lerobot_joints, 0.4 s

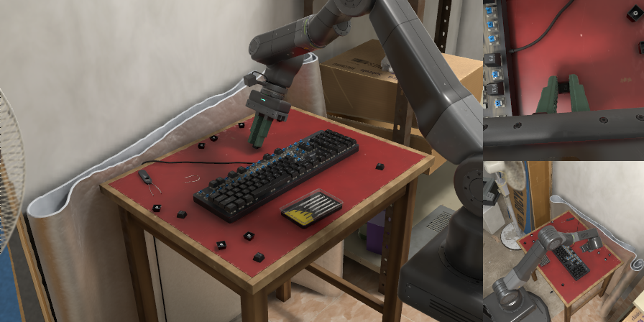R joints 6 55 60 31 69 76, 679 -12 26, 4 48 -88, 100 -8 1, 15. Torso joints 323. Base. Camera -246 918 710, 63 -60 -49, -71 -71 -5
{"j1.pos": 5.9, "j2.pos": 55.2, "j3.pos": 59.6, "j4.pos": 31.3, "j5.pos": 68.7, "j6.pos": 75.9, "grip.pos": 14, "t1.pos": 322.8, "forward.pos": 0.0, "left.pos": 0.0, "turn_left.pos": 0.0}

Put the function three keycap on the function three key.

{"j1.pos": -0.1, "j2.pos": 48.8, "j3.pos": 66.7, "j4.pos": 32.0, "j5.pos": 65.6, "j6.pos": 80.1, "grip.pos": 12, "t1.pos": 322.8, "forward.pos": -0.1, "left.pos": 0.2, "turn_left.pos": 0.0}
